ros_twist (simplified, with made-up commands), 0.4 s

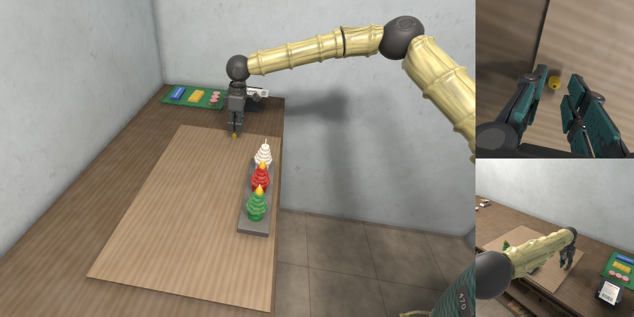R 869 -415 55, 1 0 -100, -28 96 0, 29. Camera 519 374 607, 30 -71 -64, -90 -43 5

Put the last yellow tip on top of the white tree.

twist: {linear: {x: -0.002, y: 0.002, z: -0.053}, angular: {x: 0.00, y: 0.00, z: 0.00}}
gripper: {position: 0.029}
